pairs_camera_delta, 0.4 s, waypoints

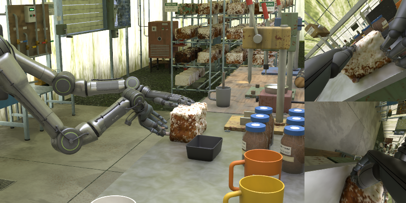R 45 140 1993, 79 59 20, -33 11 94, 0, tips 19 48 146, 25 58 147, 5 68 149, -15 61 145, -33 64 130. L 92 76 2135, 44 89 13, -86 38 35, 36, tips 67 -123 89, 32 -171 115, 5 -183 122, -21 -172 116, -47 -146 101. Camera 631, -2 -97 -23

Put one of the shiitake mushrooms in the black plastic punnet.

R: position x=-15 y=-18 z=-9 rotation rx=-0.5 ry=+1.7 rz=-2.0 thumb thumb_x=+0 thumb_y=+2 thumb_z=+0 index index_x=-1 index_y=-2 index_z=-1 middle middle_x=+0 middle_y=-5 middle_z=-2 ring ring_x=+0 ring_y=-2 ring_z=-1 little little_x=+0 little_y=-2 little_z=+0 | L: position x=-5 y=+19 z=+7 rotation rx=+2.1 ry=-0.9 rz=+3.5 grip=-4 thumb thumb_x=+1 thumb_y=+4 thumb_z=+6 index index_x=+1 index_y=+9 index_z=+10 middle middle_x=+1 middle_y=+7 middle_z=+6 ring ring_x=+0 ring_y=+0 ring_z=+0 little little_x=-1 little_y=-1 little_z=-1
